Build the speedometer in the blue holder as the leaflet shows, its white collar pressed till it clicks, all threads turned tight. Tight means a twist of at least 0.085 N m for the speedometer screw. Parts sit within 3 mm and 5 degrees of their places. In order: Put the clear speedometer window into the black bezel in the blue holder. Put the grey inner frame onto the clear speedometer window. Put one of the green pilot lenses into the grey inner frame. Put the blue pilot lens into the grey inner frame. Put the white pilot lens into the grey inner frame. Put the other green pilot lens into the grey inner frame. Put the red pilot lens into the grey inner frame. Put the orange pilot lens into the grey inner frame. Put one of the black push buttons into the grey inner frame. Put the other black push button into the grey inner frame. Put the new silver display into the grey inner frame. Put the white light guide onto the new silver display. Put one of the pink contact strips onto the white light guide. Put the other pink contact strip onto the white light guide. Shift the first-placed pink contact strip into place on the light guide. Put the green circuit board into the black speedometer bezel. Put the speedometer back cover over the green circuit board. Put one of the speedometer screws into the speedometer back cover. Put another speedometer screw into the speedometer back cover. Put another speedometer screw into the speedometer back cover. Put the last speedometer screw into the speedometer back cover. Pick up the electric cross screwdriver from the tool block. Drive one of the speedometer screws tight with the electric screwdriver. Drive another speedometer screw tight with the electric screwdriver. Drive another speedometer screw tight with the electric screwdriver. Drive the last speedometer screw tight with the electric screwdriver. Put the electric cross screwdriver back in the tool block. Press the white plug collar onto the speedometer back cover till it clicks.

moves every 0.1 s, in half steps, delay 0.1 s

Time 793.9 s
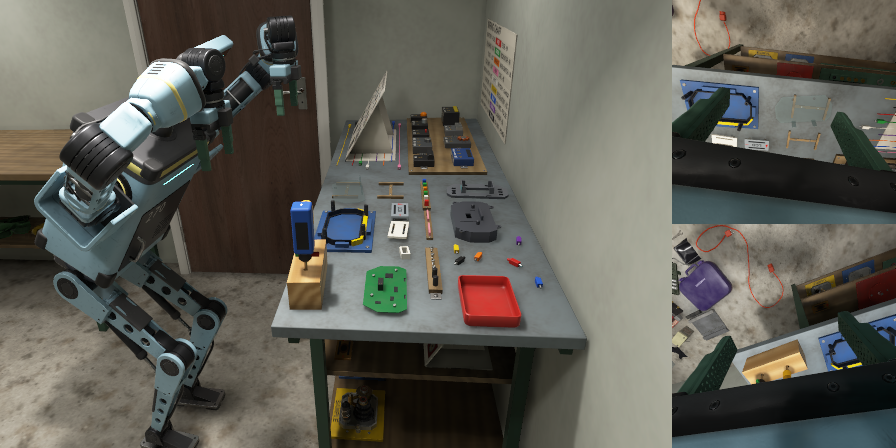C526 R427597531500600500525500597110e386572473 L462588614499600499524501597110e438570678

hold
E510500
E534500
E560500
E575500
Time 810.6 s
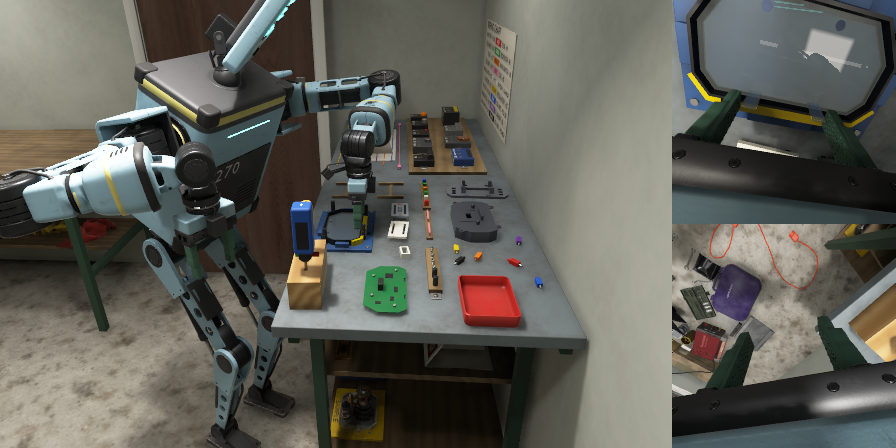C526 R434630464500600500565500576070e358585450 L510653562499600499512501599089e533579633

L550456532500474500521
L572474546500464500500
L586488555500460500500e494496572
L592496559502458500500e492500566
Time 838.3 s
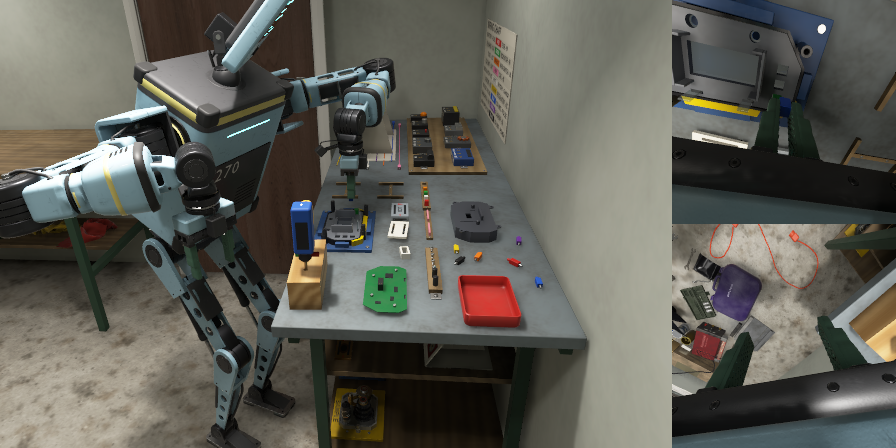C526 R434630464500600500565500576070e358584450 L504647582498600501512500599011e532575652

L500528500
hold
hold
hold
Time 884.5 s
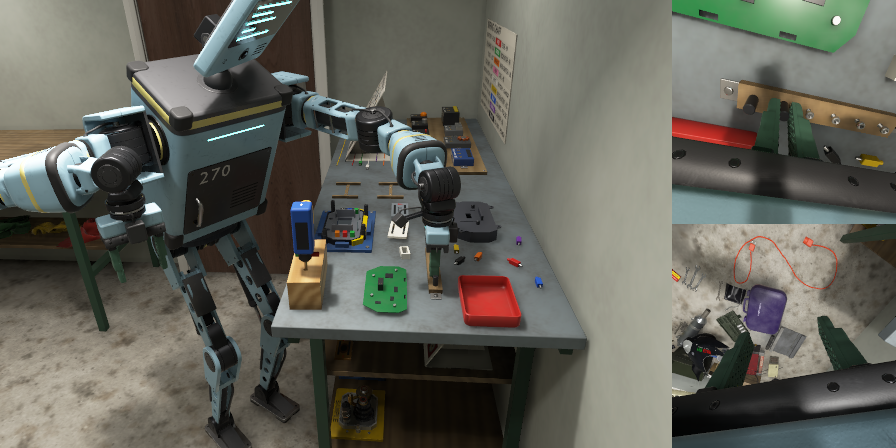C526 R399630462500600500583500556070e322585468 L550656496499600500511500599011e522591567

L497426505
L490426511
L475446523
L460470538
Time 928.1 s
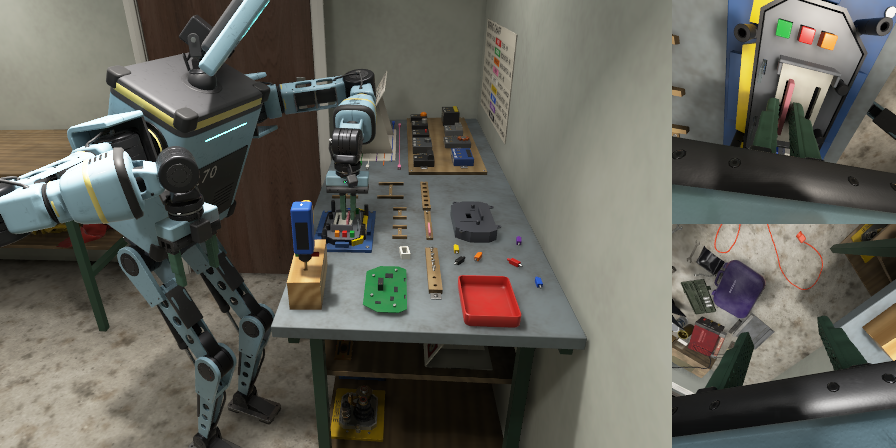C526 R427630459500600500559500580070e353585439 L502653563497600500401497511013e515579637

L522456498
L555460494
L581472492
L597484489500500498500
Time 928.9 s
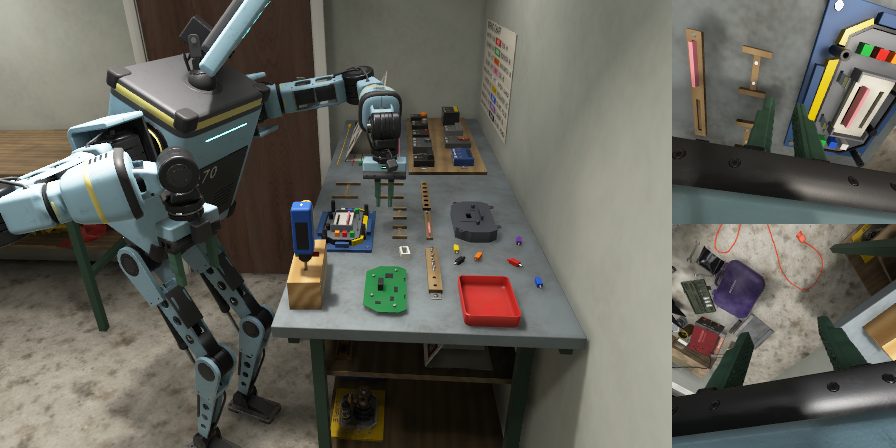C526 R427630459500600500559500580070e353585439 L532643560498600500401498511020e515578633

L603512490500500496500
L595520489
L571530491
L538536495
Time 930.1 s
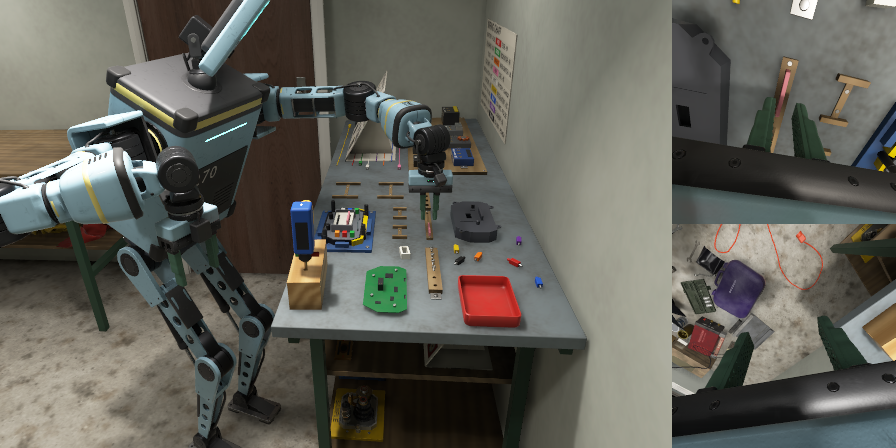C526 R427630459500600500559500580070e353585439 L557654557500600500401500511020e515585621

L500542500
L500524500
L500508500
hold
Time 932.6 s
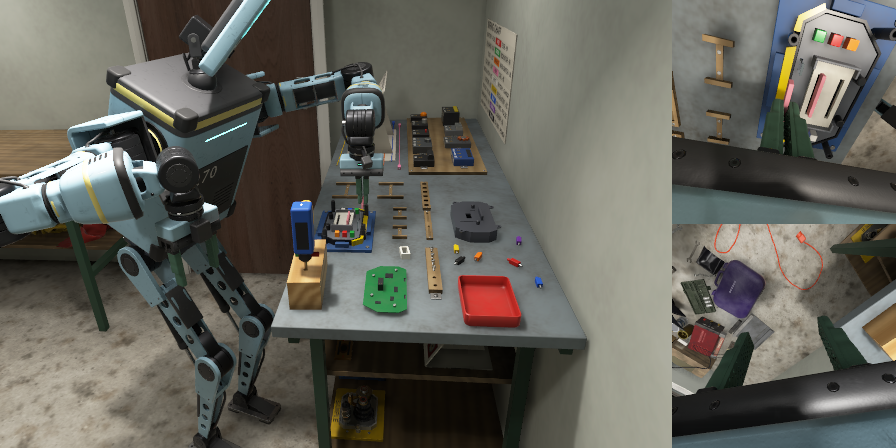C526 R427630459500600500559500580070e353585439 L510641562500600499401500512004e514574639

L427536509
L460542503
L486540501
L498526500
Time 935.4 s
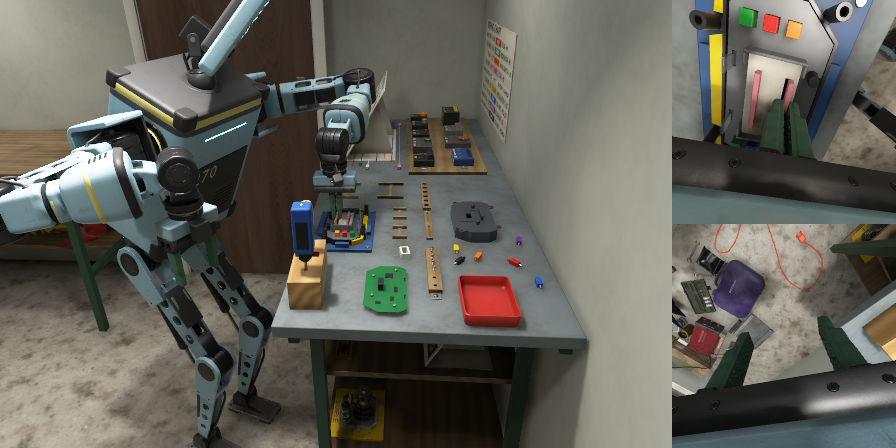C526 R427630459500600500559500580070e353584439 L494653564500600499401500512004e515579636

hold
hold
L498500500
hold
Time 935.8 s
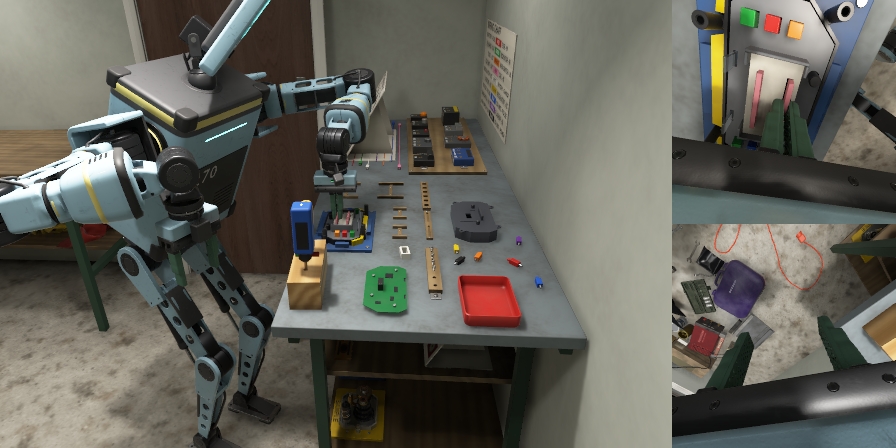C526 R427630459500600500559500580070e353585439 L495653564500600498401500512004e515579637

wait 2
L500498500
hold
L500502500
L500508500
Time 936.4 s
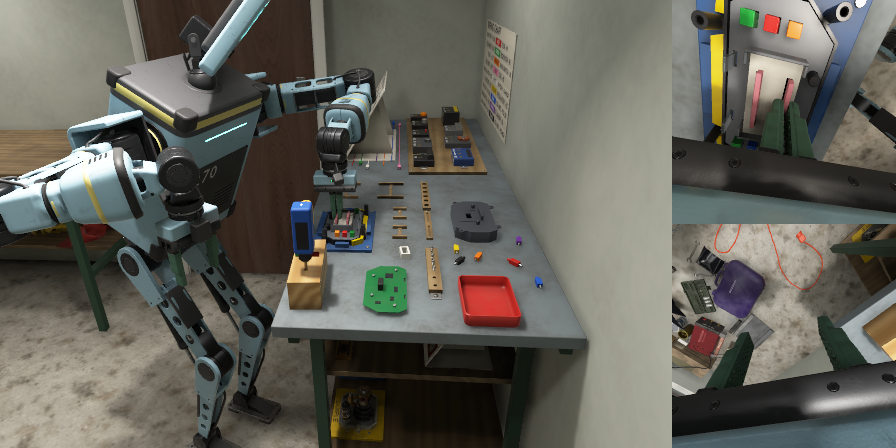C526 R427630459500600500559500580070e353585439 L494653564500600498401500512004e515579637

L500510500
L500510500
L500506500
hold
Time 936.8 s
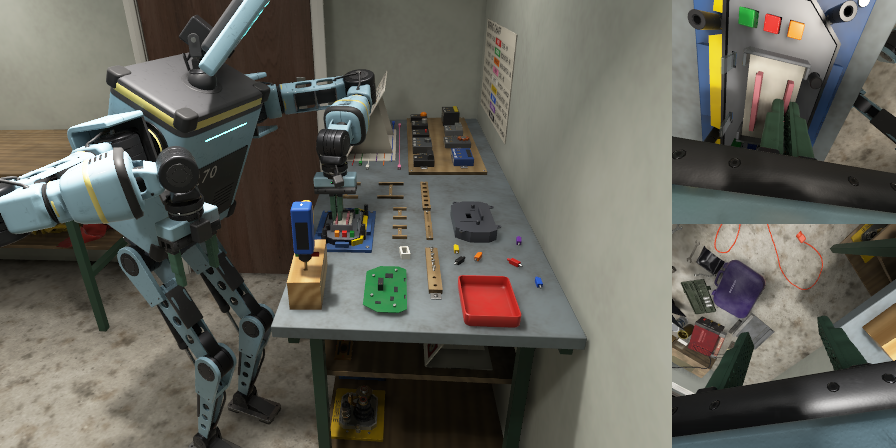C526 R427630459500600500559500580070e353585439 L495654564500600498401500512004e515580637

hold
L500504500
L500502500500500500510
L500502500500500500509
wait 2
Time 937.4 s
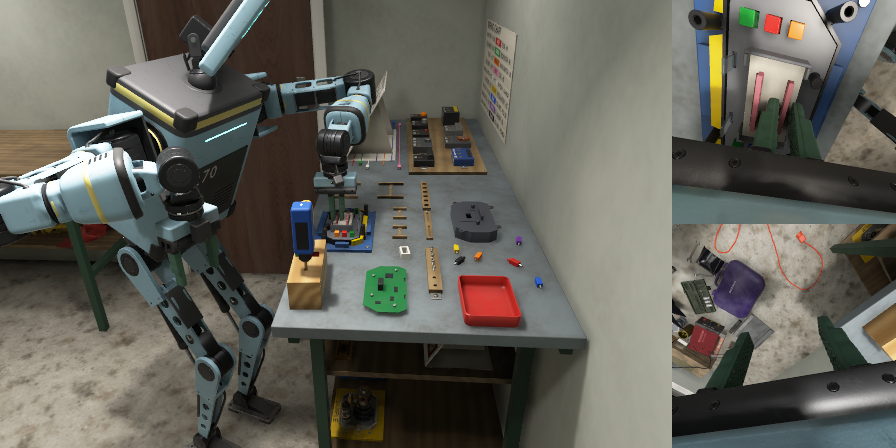C526 R427630459500600500559500580070e353585439 L495654564500600499401500512013e515580637

L498498500
L498484500
L502470500
L516470497
L527480494502500500504
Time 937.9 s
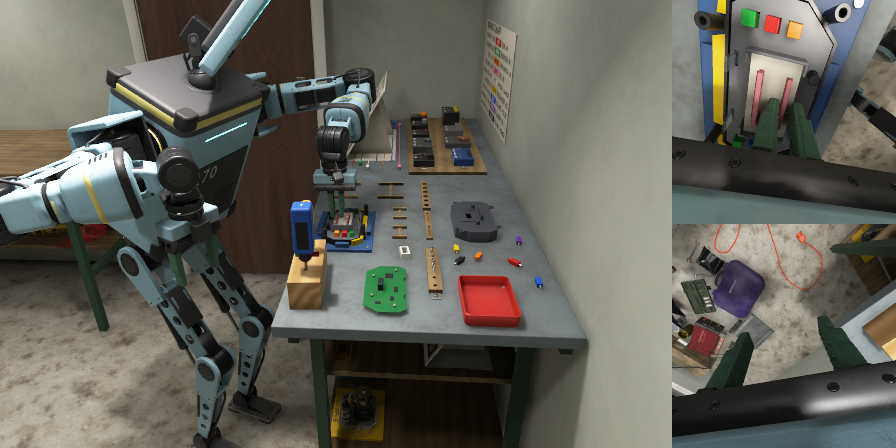C526 R427630459500600500559500580070e353585439 L495651564500600499401500512013e515578637

L533494492
L531504494
L518506497
hold
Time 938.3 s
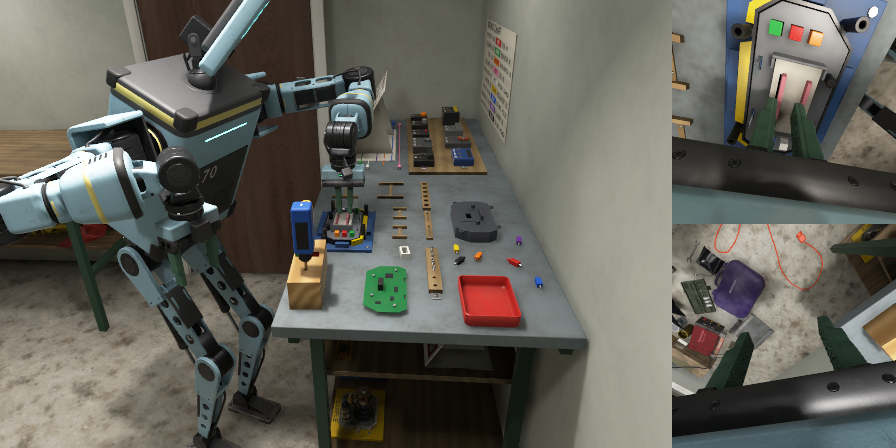C526 R427630459500600500559500580070e353585439 L501649563500600499401500512017e515578637

hold
hold
L500512498502500502500
L500524498502498502483
L500518500
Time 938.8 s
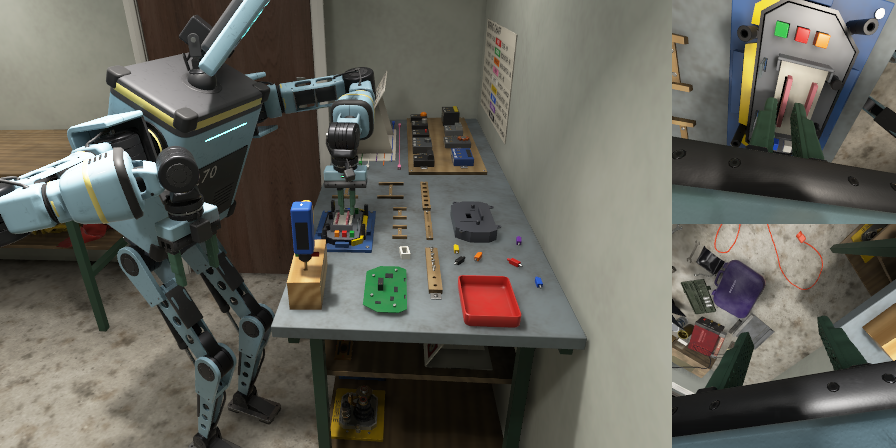C526 R427630459500600500559500580070e353585439 L502650563499600500401499512017e515578637

hold
L500500500
hold
L500498500
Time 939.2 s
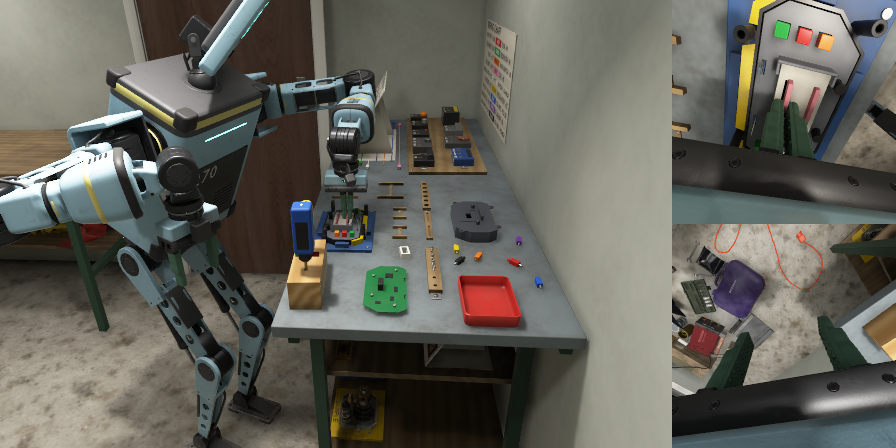C526 R427630459500600500559500580070e353585439 L501652563499600500401499511004e515580637

hold
L502498502
L504498504
hold
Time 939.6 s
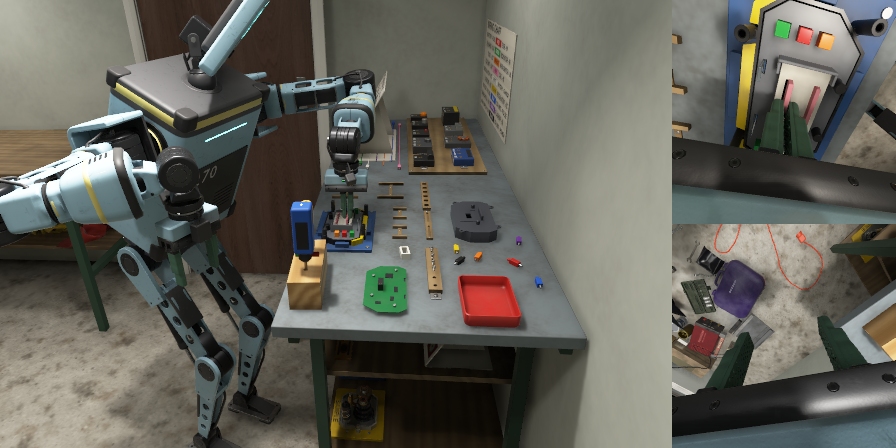C526 R427630459500600500559500580070e353585439 L502652563499600500401499511004e515580637

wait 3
L500502500
L500504500
L500508500
L500510500
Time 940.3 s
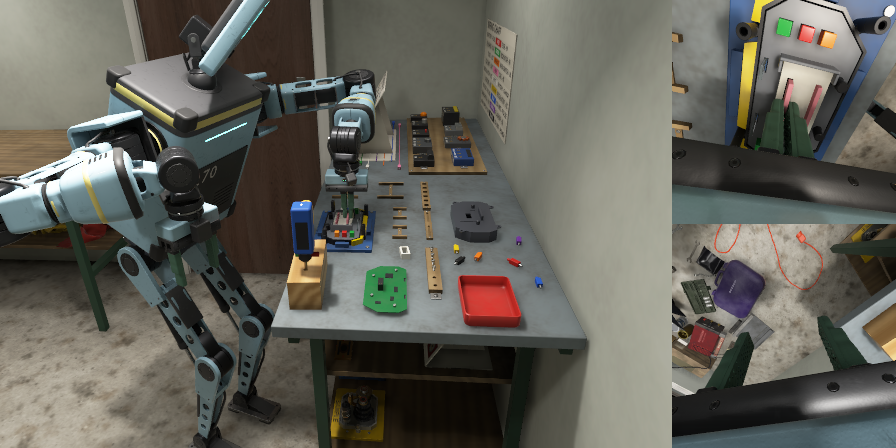C526 R427630459500600500559500580070e353585439 L502652563499600500401499511004e515580637

L500510500
L500508500
Le500494500
hold
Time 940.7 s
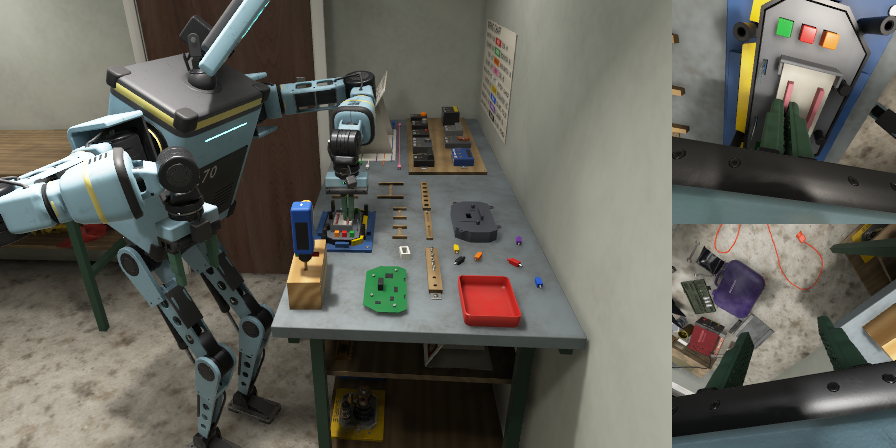C526 R427630459500600500559500580070e353585439 L502654563499600500401499511004e515581637

hold
L500500500
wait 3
L500500500500500500510
L500500500500500500509
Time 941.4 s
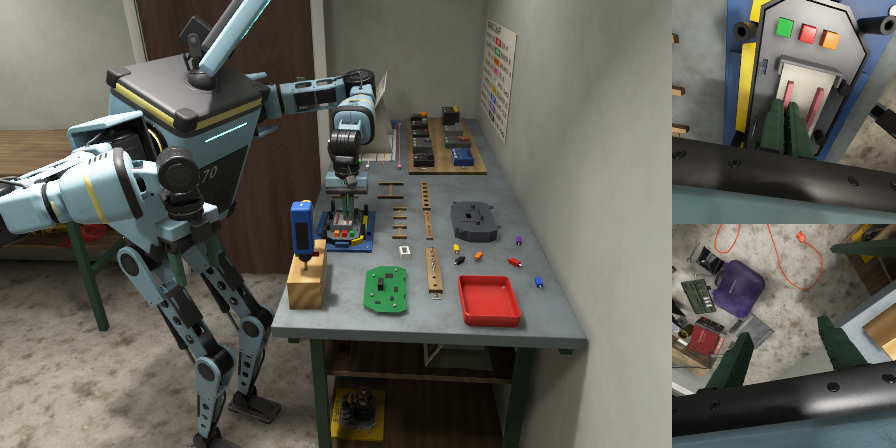C526 R427630459500600500559500580070e353585439 L502654563499600500401499511004e515580637

hold
hold
hold
L500484500
L502464498500502500500
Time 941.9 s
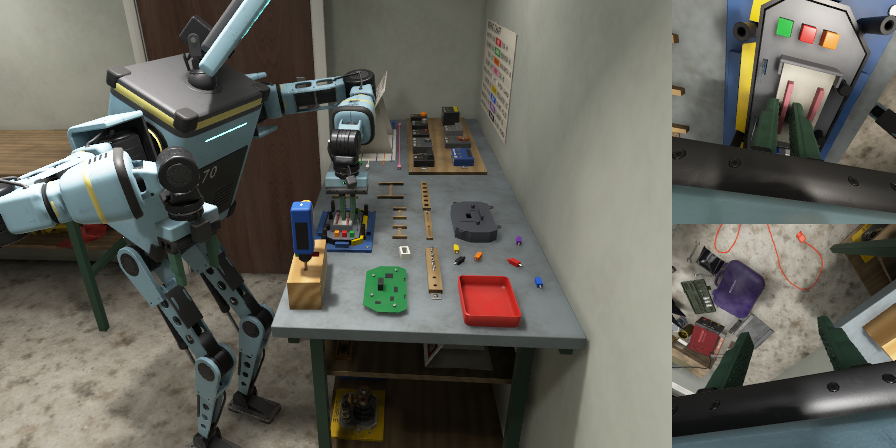C526 R427630459500600500559500580070e353585439 L502654563499600500401499511013e515580637

L513456487500518500500
L526460472500538500500
L542470453500554500500
L557482440500562500529
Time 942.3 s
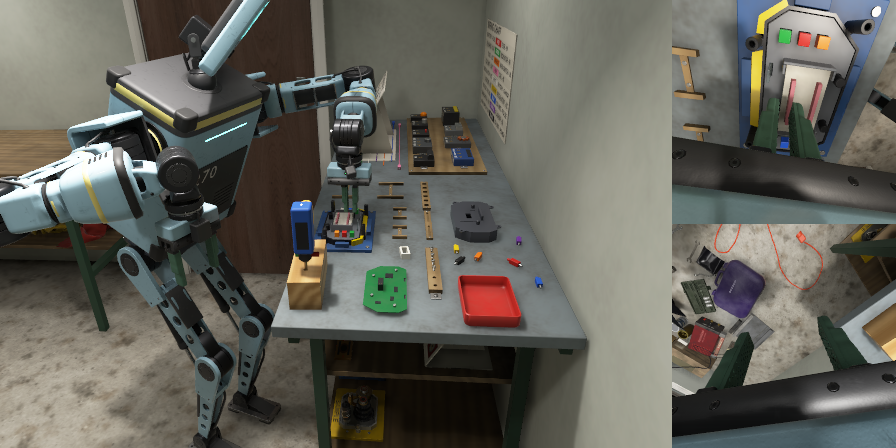C526 R427630459500600500559500580070e353585439 L505646560499600500403499525013e515576635

L561492434500566500500
L561496432500568498500
L561498432500568498500
L563500433500568498500e487506427
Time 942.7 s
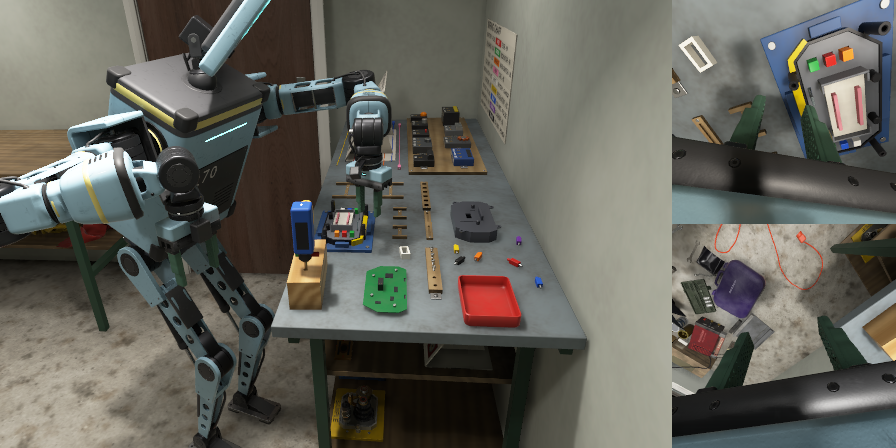C526 R427630459500600500559500580070e353585439 L517643547499600500426499567042e514578623

L561502432500566500500
L559500434498564500500
L548504449498552498500
L535500465500536498500
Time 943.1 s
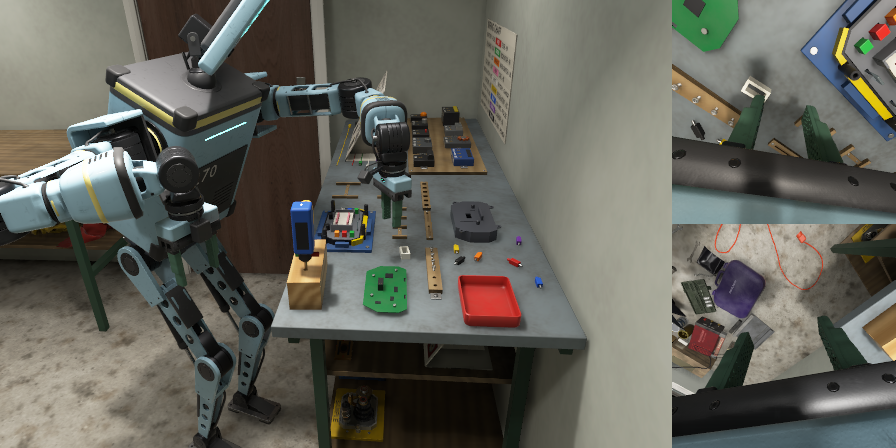C526 R427630459500600500559500580070e353584439 L532643531499600500471500596042e510581603

L519500481500520498500
hold
hold
L500500500
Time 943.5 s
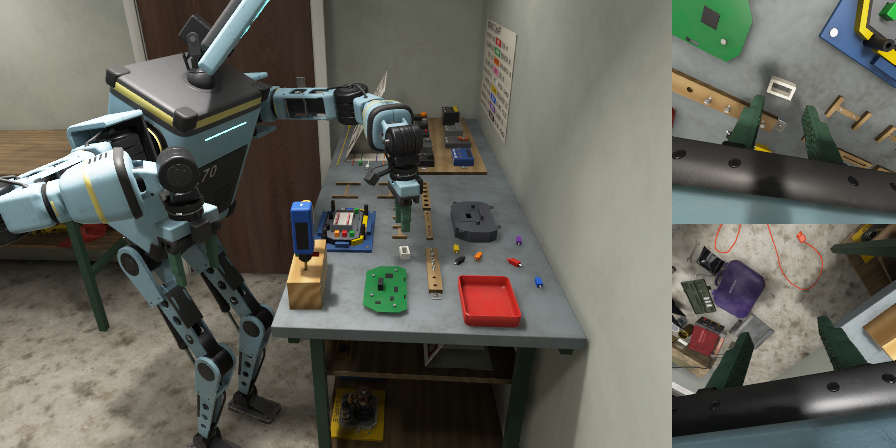C526 R427630459500600500559500580070e353584439 L535643527500600500483500599042e508582599

hold
B501500492
B502501477
B504502459
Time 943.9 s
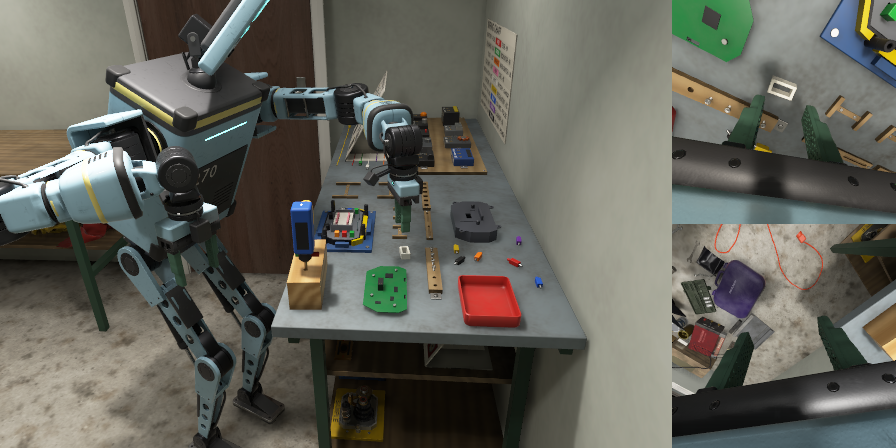C526 R426630459500600500560500580070e352584439 L535643526500600500484500599042e509582598

B506503445
B507503439
B506502439
B505502446
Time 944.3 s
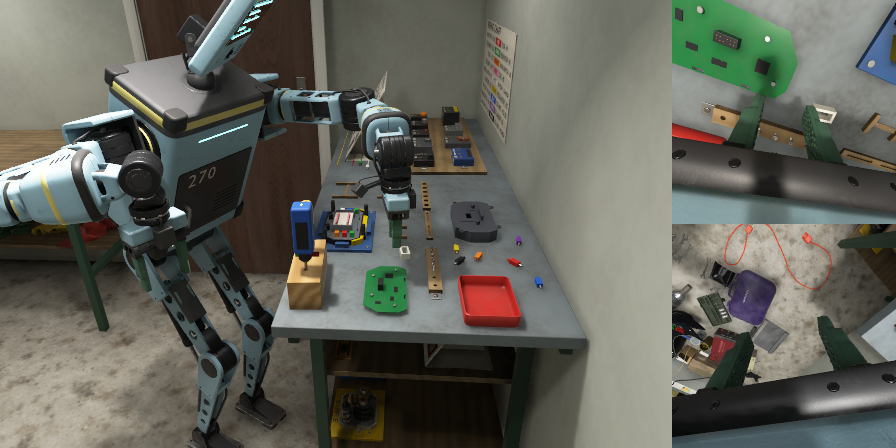C526 R410630454500600500571500570070e334584446 L527643505500600500499500600042e512582580

B504502460
B502501478
hold
hold
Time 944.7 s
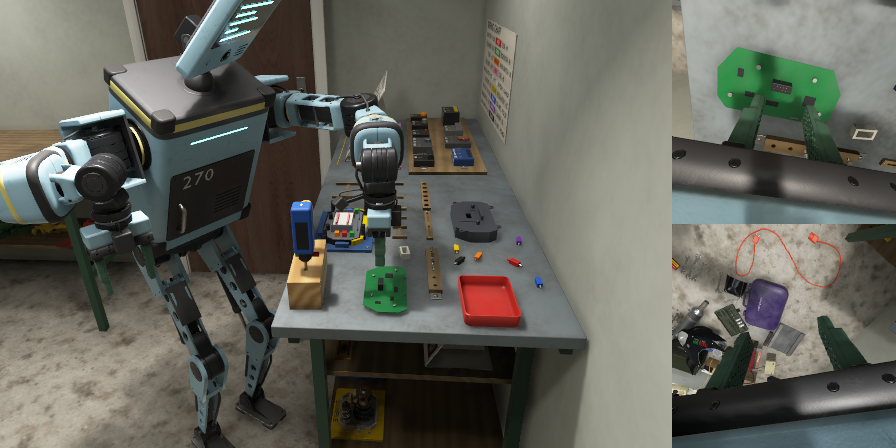C526 R396630453500600500580500560070e319584455 L518643488500600500511500599042e513582565

hold
hold
hold
L500520498
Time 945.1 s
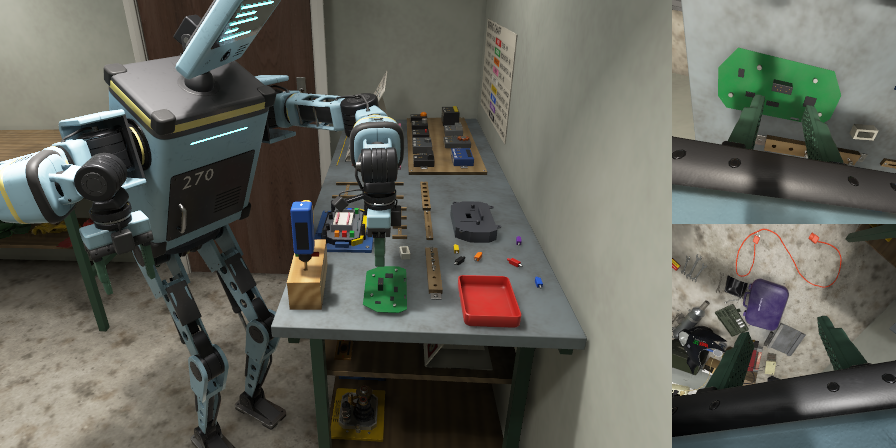C526 R396630453500600500579500561070e319584454 L519643489500600500511500599042e513582565

L502542498
L502560498
L502562498
L500558498
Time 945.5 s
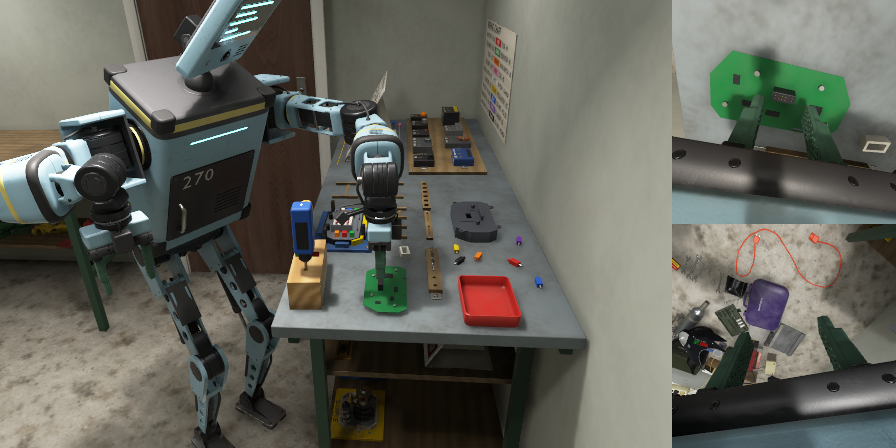C526 R396630453500600500579500561070e319584454 L519653488500600500511500599042e512586564

L500542498
L500522500
L500508500
hold
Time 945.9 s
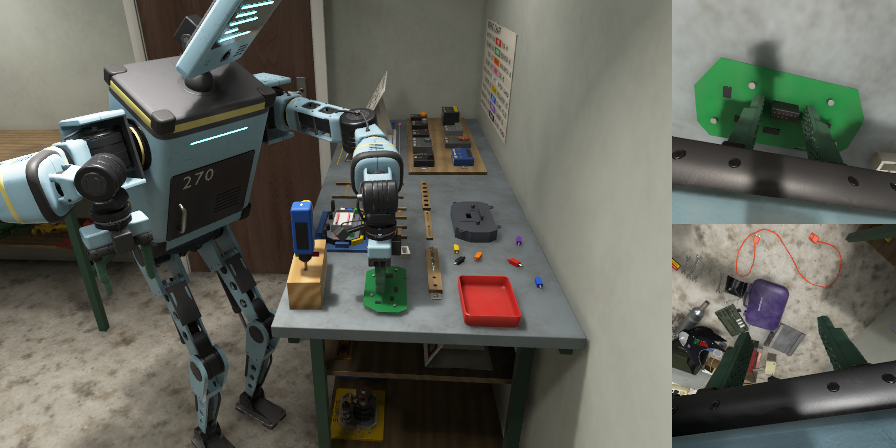C526 R396630453500600500579500561070e319584454 L519660488500600500511500599042e511591563

L500500500500500500460
L500500500500500500460
L500500500500500500465
hold
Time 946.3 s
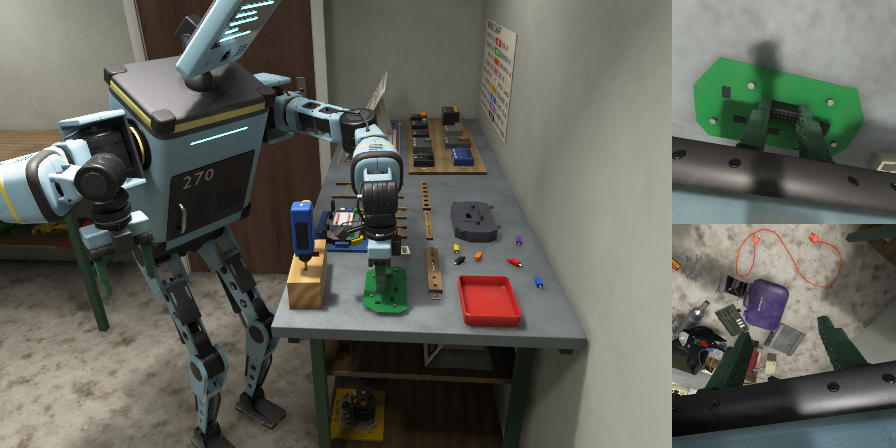C526 R396630453500600500579500561070e319584454 L519660488500600500511500599027e511591563

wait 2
L500474500
L500446500
L500418502
L499402504
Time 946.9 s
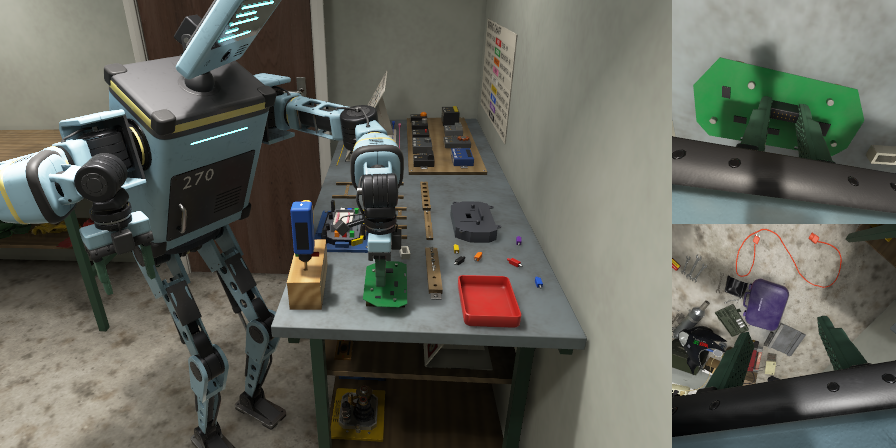C526 R396630453500600500579500561070e319584454 L519653488500600500511500599027e512586564

L497392507
L496394511500500500500
L496396511
L497396513
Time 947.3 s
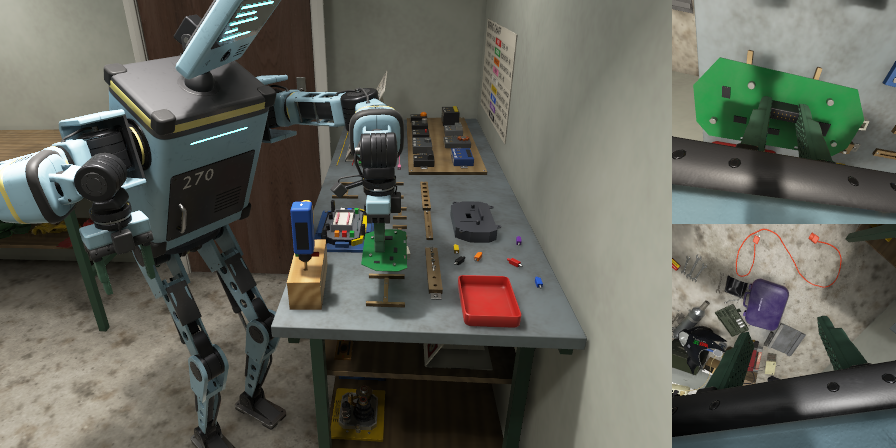C526 R396630453500600500579500561070e319584454 L518633489500600500511500599027e513577566

L493396518
L493398524
L488404539e505444534
L483416555
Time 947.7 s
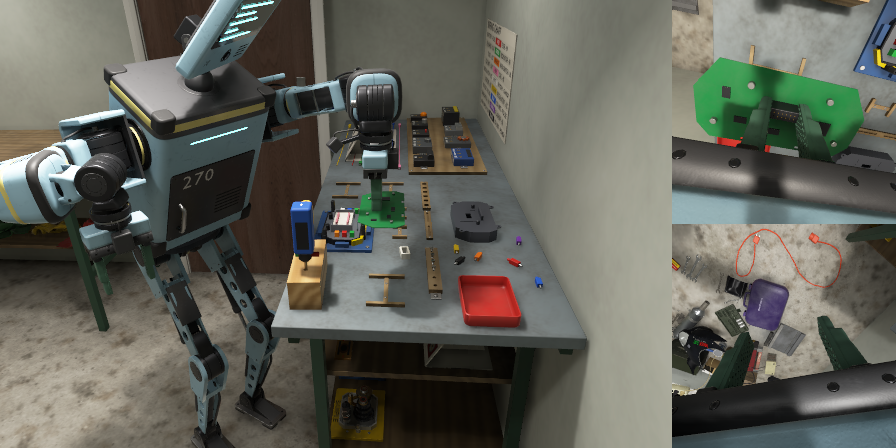C526 R396630453500600500579500561070e319584454 L517610493500600500511500599027e513566570

L479434574
L475454587
L473476596
L470490602
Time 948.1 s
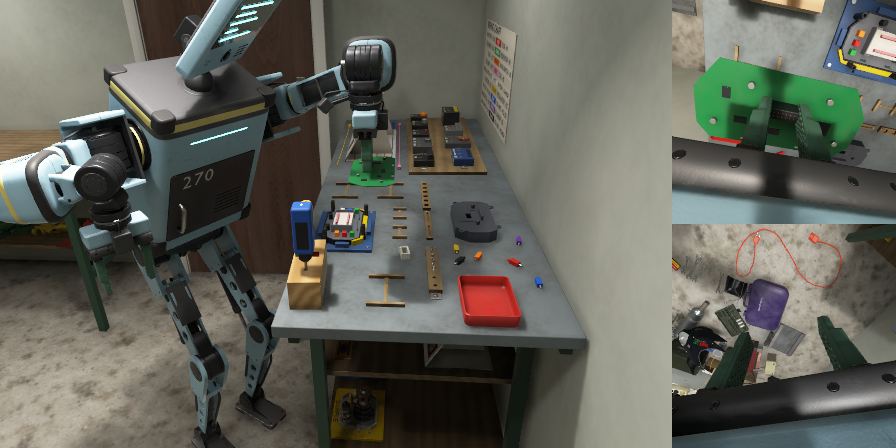C526 R396630453500600500579500561070e319584454 L513595508501600499511501599027e518557583

L468500603
L468502603500500502500e523500591
L468504603e517500590
L470510600e514508587
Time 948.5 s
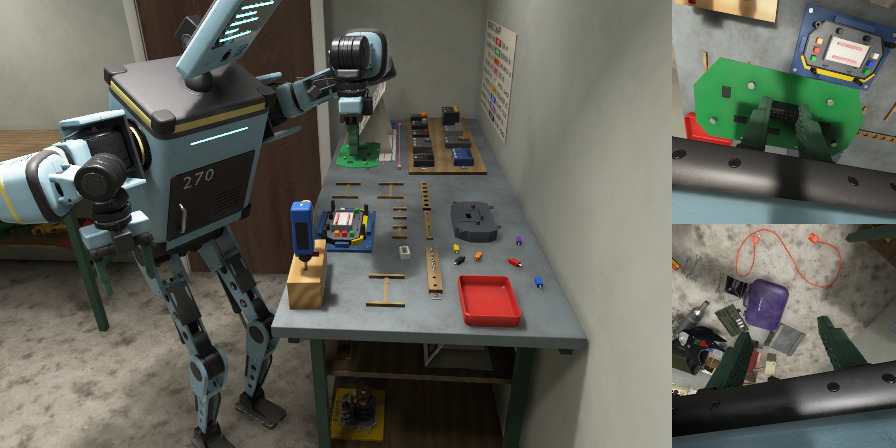C526 R396630453500600500579500561070e319584454 L505594533500600499511501599027e526557608

L471524598e511516583
L472542592e509524582
L477564576
L482580559
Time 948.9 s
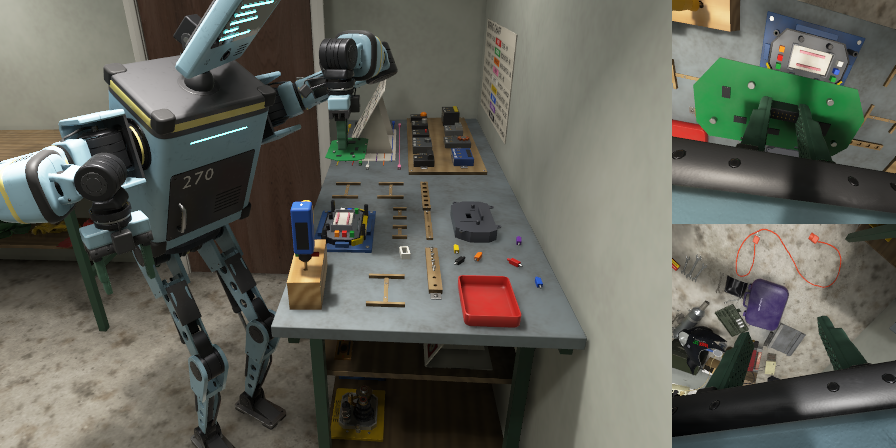C526 R396630453500600500579500561070e319584454 L500599551500600499511501599027e527560622

L488592539
L491600526e508544529
L495604517e508546519
L497604513e505546515
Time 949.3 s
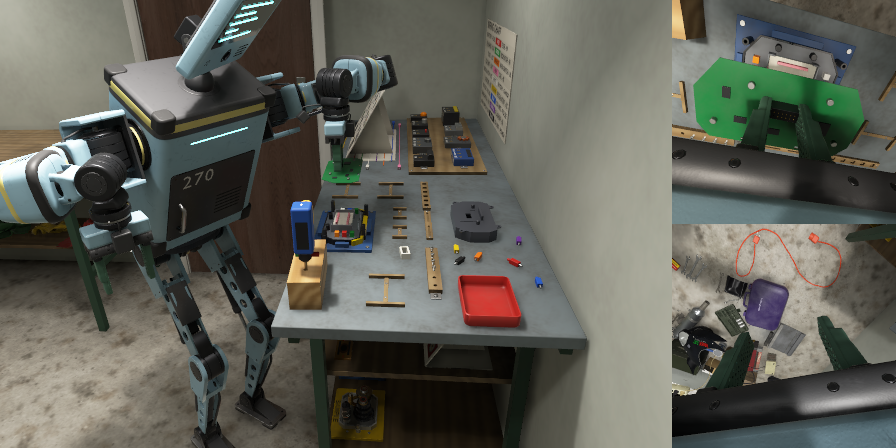C526 R396630453500600500579500561070e319584454 L497618561500600500511500599027e529569631

L496604511e506546507
L496594509498500500500e504544507
L497574507e504538507
L499552504e500524500
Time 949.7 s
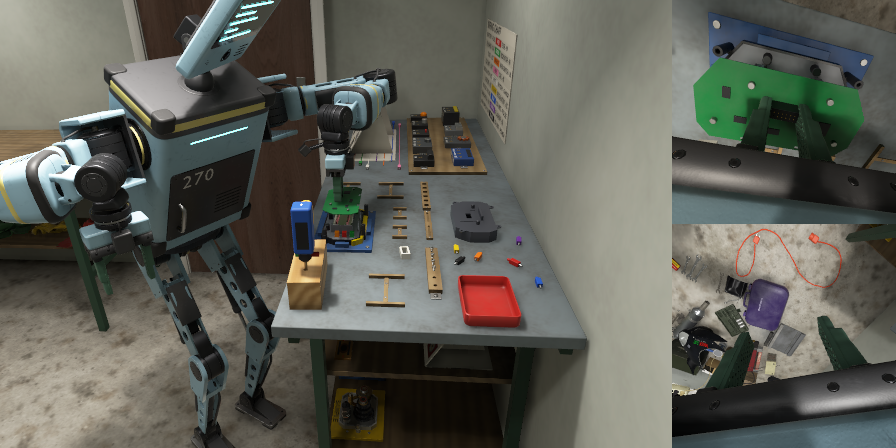C526 R396630453500600500579500561070e319584454 L496640563499600500511500599027e530579632

L500526502
hold
hold
hold
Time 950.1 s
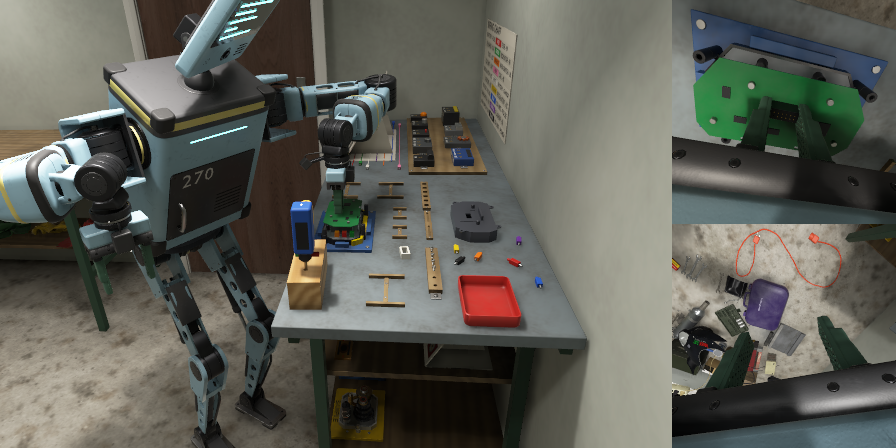C526 R396630453500600500579500561070e319584454 L496647564499600499511501599027e530583633

hold
L498500500
L498502500502502500500
L498506500
L500510500
